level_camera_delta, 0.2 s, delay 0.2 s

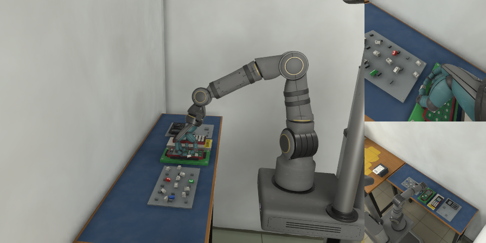R 21 499 993, 28 89 -35, -91 36 19, 4, tips 14 26 90, 15 49 91, 5 36 58. Base. Camera 538, 0 35 94, 100 0 0

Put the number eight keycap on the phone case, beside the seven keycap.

R509497541505603503497t500502499i500498499m500500500
